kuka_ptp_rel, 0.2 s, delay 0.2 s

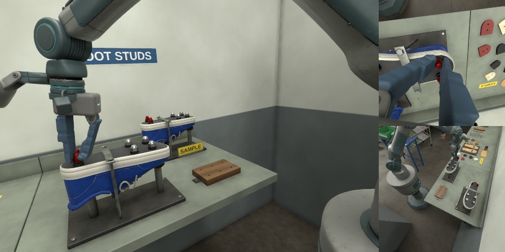R joints -32 36 79 4 57 64, 585 357 192, 8 11 -99, 56 82 13, 14. Torso joints 135. Camera 88 420 353, 74 -63 -25, -66 -75 -7

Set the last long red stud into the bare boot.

PTP_REL {A1 -1.15, A2 0.61, A3 -1.06, A4 -4.30, A5 1.99, A6 29.08}
GRIP(10.4)
